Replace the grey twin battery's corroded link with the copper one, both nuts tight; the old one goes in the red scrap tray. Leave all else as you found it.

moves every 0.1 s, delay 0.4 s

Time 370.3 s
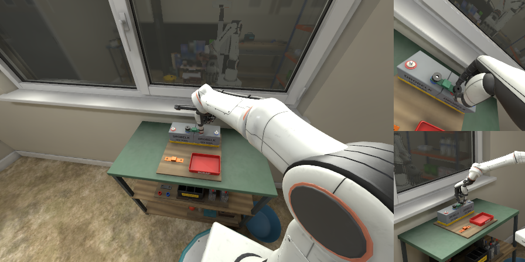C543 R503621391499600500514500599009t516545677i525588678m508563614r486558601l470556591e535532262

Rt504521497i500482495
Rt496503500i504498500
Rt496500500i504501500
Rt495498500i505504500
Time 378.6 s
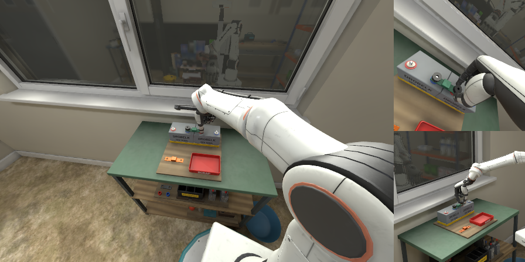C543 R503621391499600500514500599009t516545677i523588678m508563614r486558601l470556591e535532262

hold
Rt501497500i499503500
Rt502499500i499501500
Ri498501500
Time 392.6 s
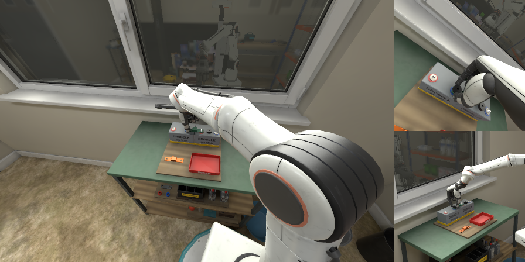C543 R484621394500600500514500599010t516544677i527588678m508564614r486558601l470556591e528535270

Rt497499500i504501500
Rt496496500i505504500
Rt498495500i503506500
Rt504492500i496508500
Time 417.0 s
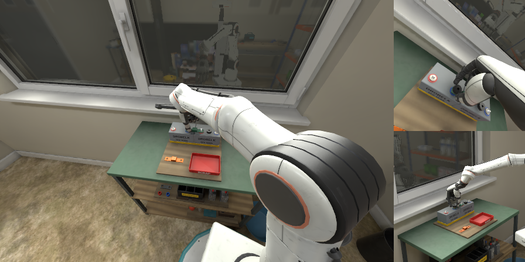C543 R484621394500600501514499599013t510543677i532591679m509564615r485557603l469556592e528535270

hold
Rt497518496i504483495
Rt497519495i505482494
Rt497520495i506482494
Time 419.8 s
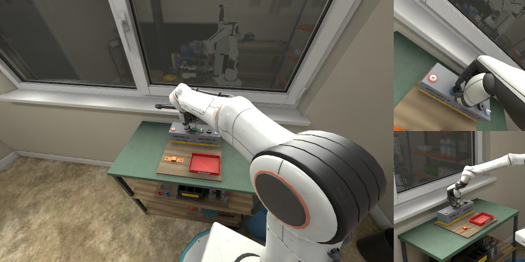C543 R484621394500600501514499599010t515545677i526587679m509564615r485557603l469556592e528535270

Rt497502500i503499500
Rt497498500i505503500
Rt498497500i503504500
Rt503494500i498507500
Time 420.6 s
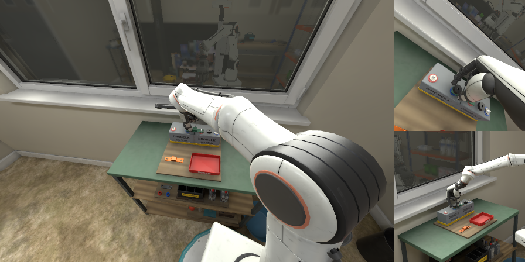C543 R484621394500600501514499599002t501550677i541583679m509564615r485557603l469556592e528535270

Rt505512497i498487497
Rt503518496i502482496
Rt498518496i503482496
Ri503483495
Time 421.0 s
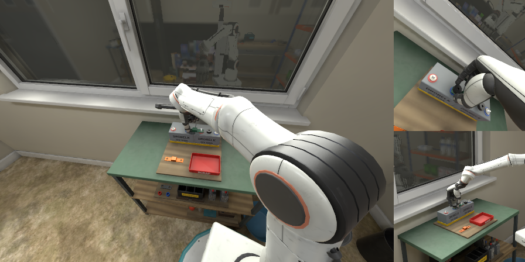C543 R484621394500600501514499599016t517541677i525593679m509564615r485557603l469556592e528535270

Rt497518496i504482495
Rt498519495i505482494
Rt498520495i505482494
Rt499521496i504481494
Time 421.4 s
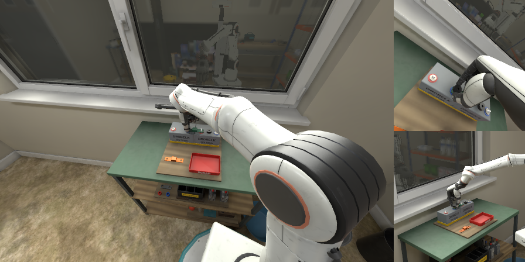C543 R484621394500600501514499599011t520544677i522588678m509564615r485557603l469556592e528535270

Rt501522497i503481495
Rt503522497i502481495
Rt505521497i500482495
Rt497502500i503498500
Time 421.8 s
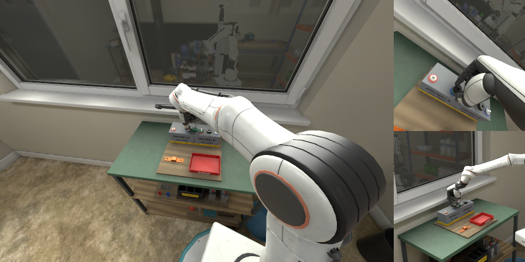C543 R484621394500600501514499599008t513546677i528586678m509564615r485557603l469556592e528535270

Rt496499500i504501500
Rt496498500i504503500
Rt501496500i501505500
Rt508492500i493509500
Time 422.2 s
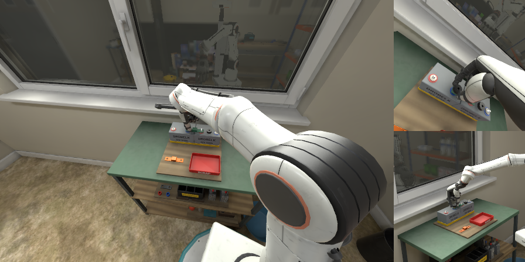C543 R484621394500600501514499599000t504552677i536581679m509564615r485557603l469556592e528535270

Rt515490500i486509500
Rt517492500i484507500
Rt512499499i489500499
Rt506509498i496491498
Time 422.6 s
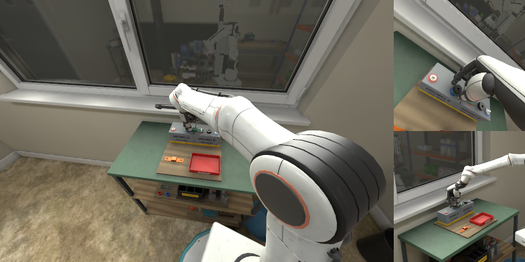C543 R484621394500600501514499599002t501550677i541584679m509564615r485557603l469556592e528535270

Rt503517496i501483496
Rt502519496i502481496
Rt498518496i503482495
Rt497518496
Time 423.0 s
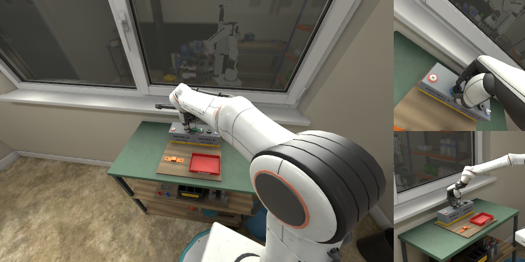C543 R484621394500600501514499599016t520541677i523593679m509564615r485557603l469556592e528535270

Rt498519495i505482494
Rt499520495i505482494
Rt500521496i505481495
Rt502521497i504481495
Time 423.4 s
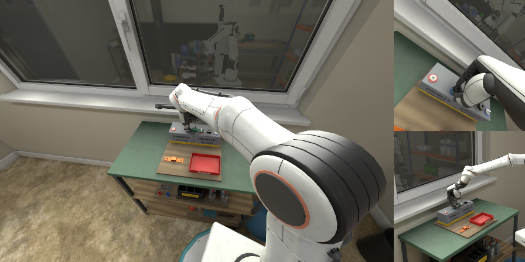C543 R484621394500600501514499599011t519544677i522589679m509564615r485557603l469556592e528535270

Rt503521497i502481495
Rt505521497i500482494
Ri498483494
Rt498499500i504501500
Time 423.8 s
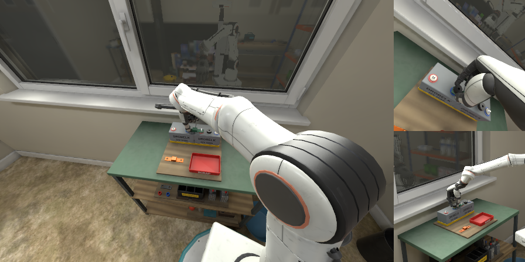C543 R483621394500600501514499599006t510547676i530586678m509564615r485557603l469556592e528535270

Rt497497500i505503500
Rt498495500i502505500
Rt504493500i496508500
Rt511490500i488509500
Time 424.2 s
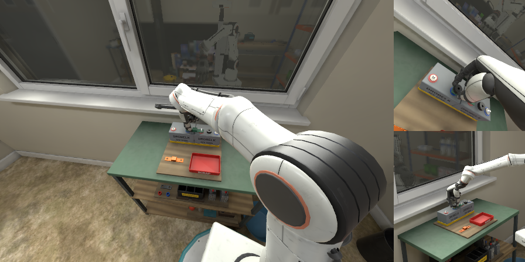C543 R484621394500600501514499599000t503553677i537580678m509564615r485557603l469556592e528535270

Rt517491500i484508500
Rt515496500i487503500
Rt509505499i494495499
Rt504514498i499486498
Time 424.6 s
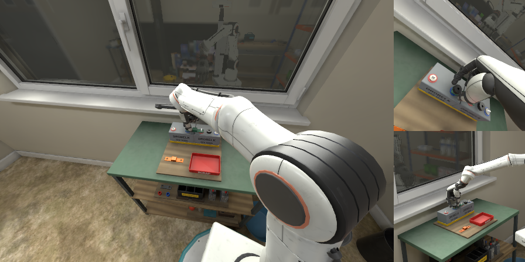C543 R484621394500600501514499599005t502549677i539585678m509564615r485557603l469556592e528535270

Rt502519496i502481496
Rt498517496i502482496
Ri503483495
Rt498517496i503483495
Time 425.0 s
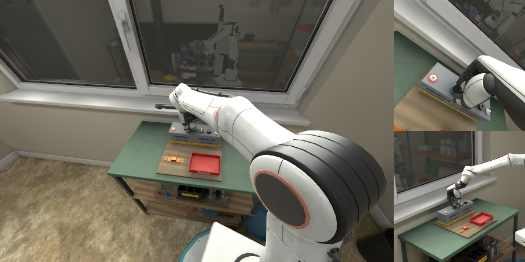C543 R484621394500600501514499599014t520542677i523591678m509564615r485557603l469556592e528535270

Rt499518496i504483495
Rt498518495
Rt498519495i504482494
Rt497519495
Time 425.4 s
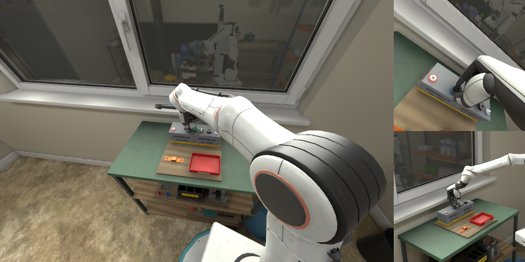C543 R484621394500600501514499599010t519544677i522588679m509564615r485557603l469556592e528535270

Ri503482494
hold
Rt494501500i503500500
Rt493498499i503503499
Rt493497499
Rt498497499i499503500
Rt503498500i496503501
Rt507498500i494502500
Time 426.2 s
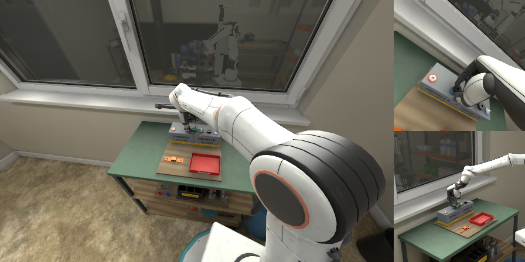C543 R484621394500600501515499599011t519544678i528588679m509564615r485557603l469556592e528535270

Rt507499500i494501500
Rt505504499i497496499
Rt503512498i499488498
Rt502519496i501482496
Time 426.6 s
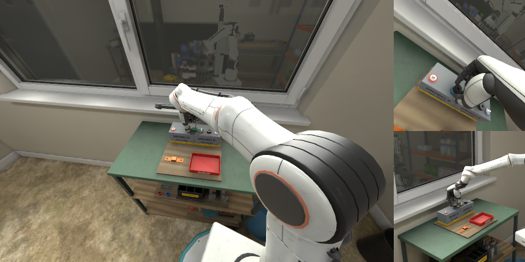C543 R484621394500600501514499599016t514541677i528592679m509564615r485557603l469556592e528535270

Rt498518496i503482496
hold
Rt498517496i503483495
hold
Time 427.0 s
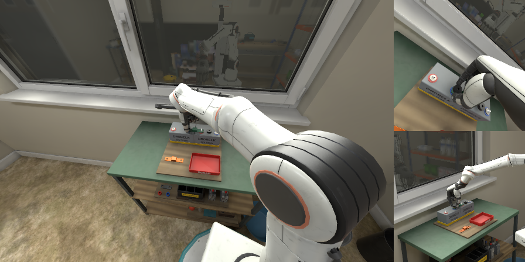C543 R484621394500600501514499599012t521543676i522589678m509564615r485557603l469556592e528535270

Rt497517495i503483494
Rt497518495
Ri504482494
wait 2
Rt500517496i502484495
Rt498510497i502491497
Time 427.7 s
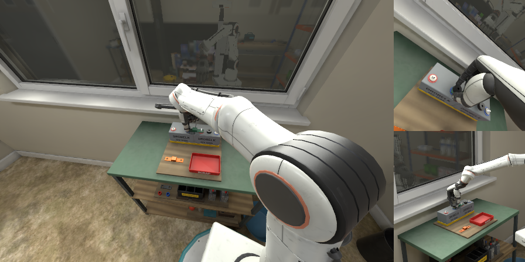C543 R484621394500600501515499599010t520545677i525588678m509564615r485557603l469556592e528535270

Rt495500499i502500499
Rt493496500i502504500
Rt495496500
Rt500497500i498503500
Rt504498500i495502500
Rt505499500i495501500
Rt499500500i501500500m500500499
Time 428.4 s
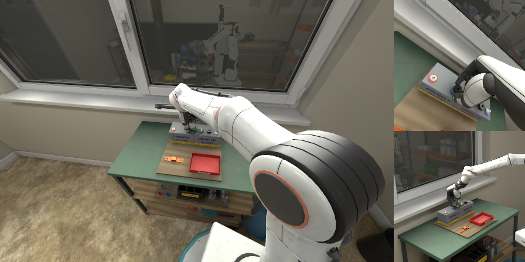C543 R483621394500600501515500599014t516542677i527591678m509564615r485557603l469556592e528535270

Rt501500500i499500500m500498493r500500495l500500497
Rt502500500i498500500r500500491l501500493
Rm500498493r500500496l501500496
Rr500500497l501500497
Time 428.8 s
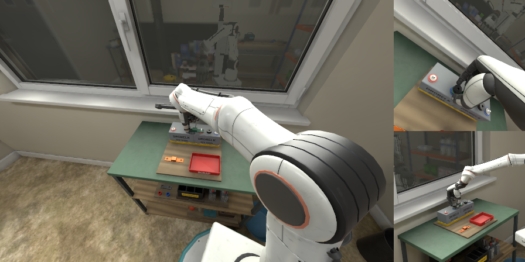C543 R484621394500600501514499599018t520540677i522594678m509564615r485557603l469556592e528535270

R501498499t501503500i500498500r500500498l500499498
Rt500507500i500494500
hold
Rt500503500i501494500
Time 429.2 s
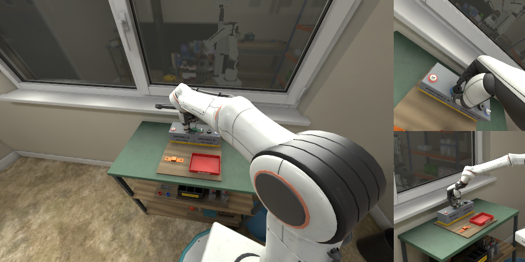C543 R484621394500600501514499599017t521540677i521593678m509562607r486557596l470556587e528535270

Rt501506498i501495498
Rt501511497i502490497m500500496r500500497l501501497
Rt501517495i502485495m500499495r500500496l501501496
Rt501517495i502484495m500500495r500500496
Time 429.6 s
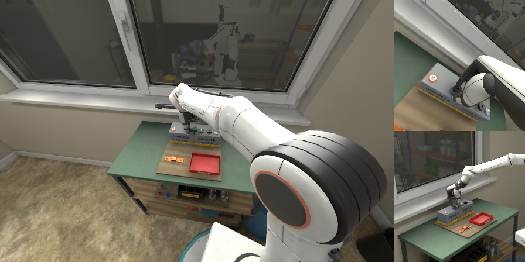C543 R484621394500600501514499599011t521543678i522589679m509562605r486557594l469555585e528535269

Rm500500495r500500496l501501496
R500497499m500500495r500500496
R501496499m500500496r500501496l501501497
R501496499500500500500m500500496r500501496l500501497
Rm500500496r500501496l500501497
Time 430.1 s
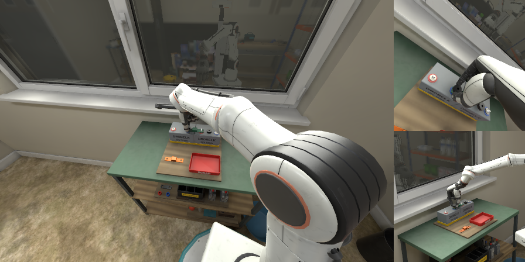C543 R484621394500600501514499599009t522545677i522588678m509562600r486557590l470556581e528535269

R500496499
Rm500500496r500501496l500501497
R501500499
Rm500501497r500502498l500501498
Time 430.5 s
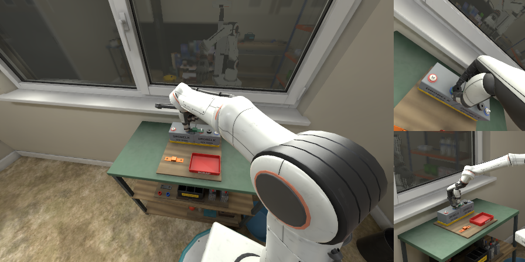C543 R484620394500600500514500599009t521545677i522588678m509562595r486558585l470558576e528535269

R501499499
Rm500502499r499502499
hold
R500495499
R500489499
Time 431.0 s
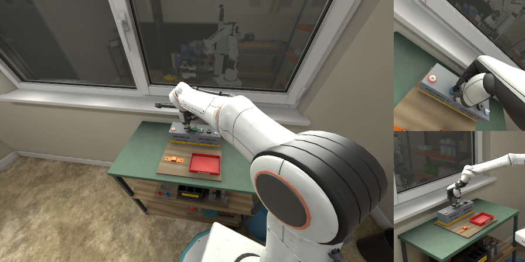C543 R484620394500600500514500599009t521545677i522588678m509563590r486559580l469559573e528535269

R490488500
R476492502
R472505503
R479518502
R489521501
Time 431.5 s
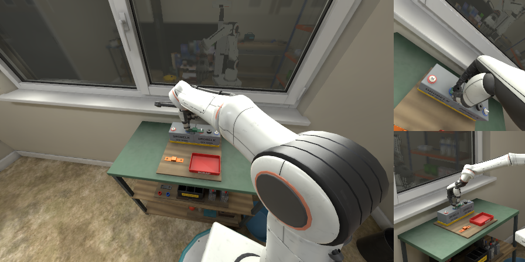C543 R484618394500600500514500599010t521545677i522588678m509564589r486560580l469559572e528535269

R497515499t502514496i502486496
R500507499t501507498i501494498
R500502499t500499500i500501500
hold
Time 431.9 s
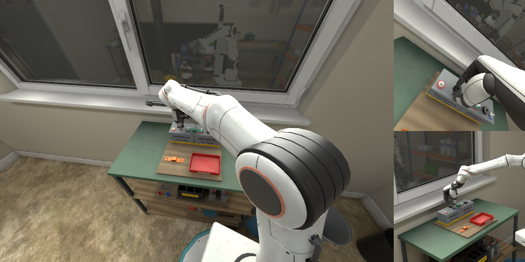C543 R474620396500600500514500599010t521545677i522588678m509564589r486560580l469559572e524538273

R501500499t500499500i500502500
Rt500499500i500503500
Rt500497500i499505500
Rt500492499i499510500m500497505r500499502l501497504
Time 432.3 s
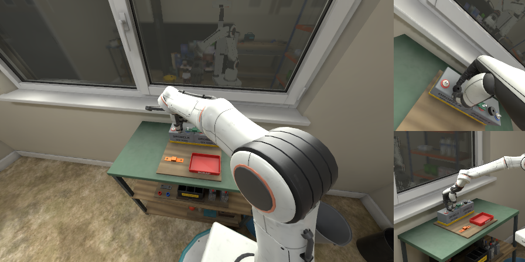C543 R473624396500600500514500599011t521544677i522589678m509564589r486560580l469559572e523538274

Rt500498500i499505501m500499505r500497509l500498504
R501496499t501498500i500506501m499498510l501498508
R501491499i500504501m499500508r500499504l501499506
R500486500i500501500m500500505r500500503l501500504
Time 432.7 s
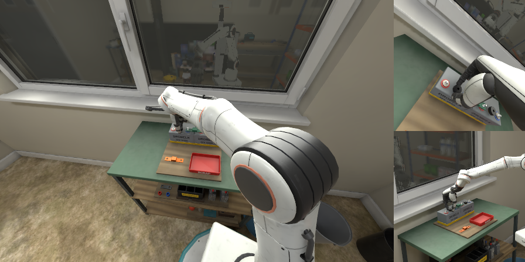C543 R473624396500600501514500599014t521542677i522591678m509564589r486560580l469559572e523538274

R501482500i500497500m500500503r500500503l500500502
R508481498i500496500m500500503l500500503
R518483496m500500503r500500503
R531488495i500498499m500500503r500500503
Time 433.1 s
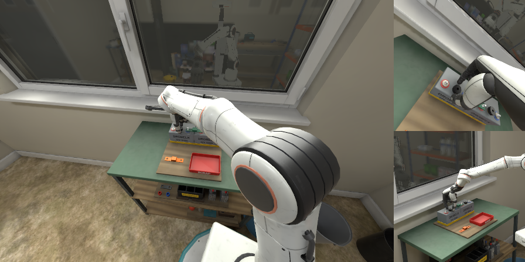C543 R473623396500600500514500599021t522538677i521599679m509561599r486558588l469556580e523538274

R541494494m500500503l501499501
R540500494
R532504495
R519505497
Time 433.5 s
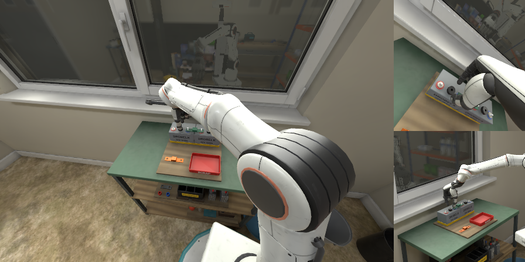C543 R476616395500600501514499599020t522538677i522596679m509561602r486557591l469556583e525536272

R508503498
R501501499
R500500499
hold
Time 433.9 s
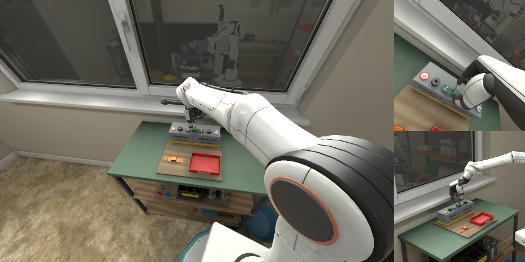C543 R492615393500600501514499599019t522538677i522596678m509561605r486557594l470555585e532533265

hold
R501501499500499500500t500501500
R502504499500497500500t500502500
R502509499t500507498i500494499m500501498r500500498l500500498
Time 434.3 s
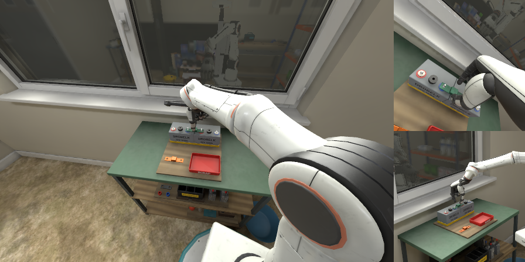C543 R494617393500600500514500599019t522538677i522596678m509561605r486557594l470555585e532533265

R501511499t500501500i500501500m500501501r500500501l501500500
R500510499t500506499i500495499m500500499r500500499l500500499
R501507499t499499501i499500501m500500502r500500501l500500501
R501504499t499503501i499498501
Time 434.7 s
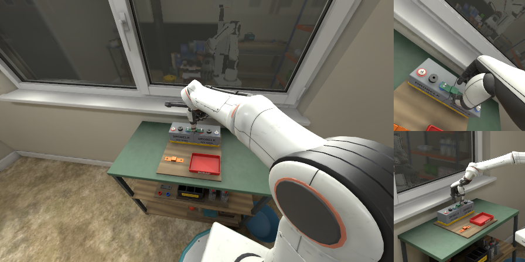C543 R494618393500600500512500599018t522539677i522595678m509561605r486557594l470555585e532533265

R501502499t500502501i500498501
Rt500505500i500494500
Rt500506500i501493500
Rt500501500i501493500
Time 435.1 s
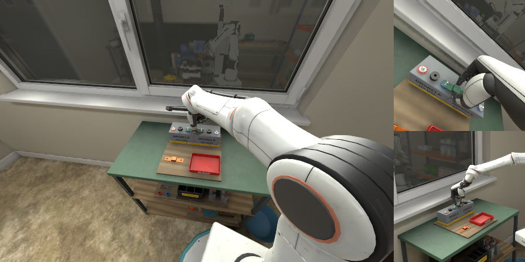C543 R494622393500600500512500599013t521543676i522593678m509561605r486557593l469555584e532533266

Rt501505498i501495498m499500499
Rt501511496i501489496m500500496r500500497l501501497
Rt502519494i502485494m500499495r500500496l501501496
Rt502519495i503484495m500500495r500500496
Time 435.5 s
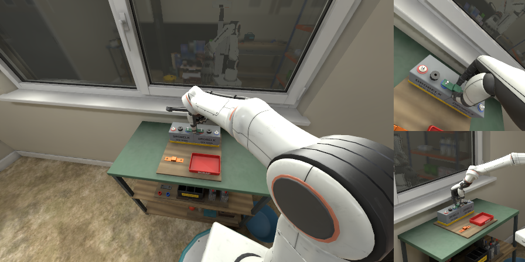C543 R494623393500600500512500599008t521546677i522589679m509562606r486557594l469555584e532533266

R500497499500501500500i503484495m500500495r500500496l501501496
R499496499500502500500t501518495m500500495r500500496
R499495499m500500496r500501496l501501497
R500494499m500500496r500501496l500501497
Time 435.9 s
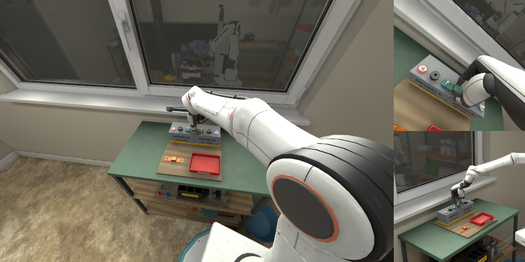C543 R494623393500600500512500599007t522546676i522587678m509562602r486557590l470556581e532533266

R501491499m500500496r500501496l500501497
R501490499
R501489499m500500496r500501497l500501497
R501490499
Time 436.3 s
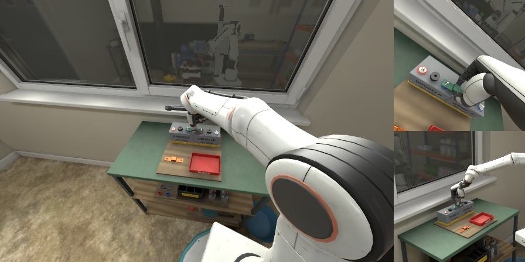C543 R494622393500600500514500599006t521547677i523587678m509562596r486558586l470557577e532534266

R501490499t502518495m500501497r499502498l500501498
R501492499
R500494499
Rm500501499r500502499
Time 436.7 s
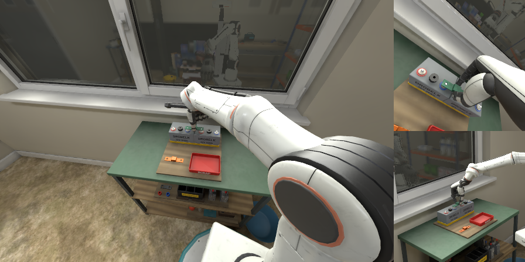C543 R494618393500600500514500599006t521547677i523587678m509562591r486559582l469559574e532533265

hold
R501499499
hold
hold
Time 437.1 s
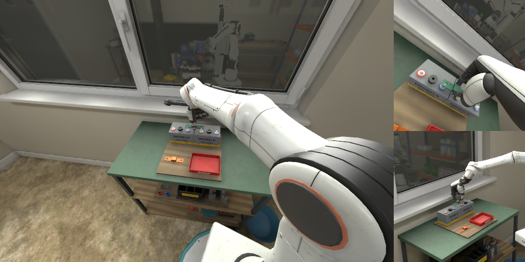C543 R494616392500600500514500599007t521547677i523587678m509563589r486560580l469560573e532533265

R504498489
R508498478
R513496466
R516497458500501500500
R518501452
R518506450t503518495
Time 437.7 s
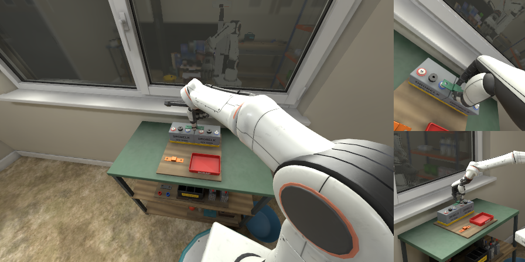C543 R495616389500600500514500599007t521547677i523587678m509564589r486561580l469560572e533533263

R517514453
R516522457499501500500
R514532463
R512538469
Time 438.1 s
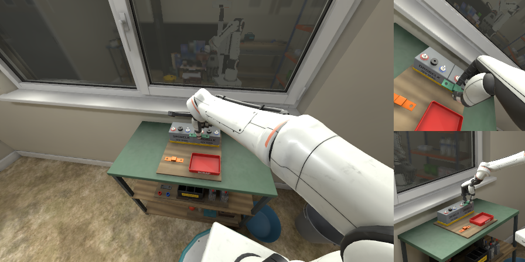C543 R501616372500600501514499599007t521547677i523587678m509564589r486561580l469560572e539529247

R508536480
R504529489
R502517496
R501507498
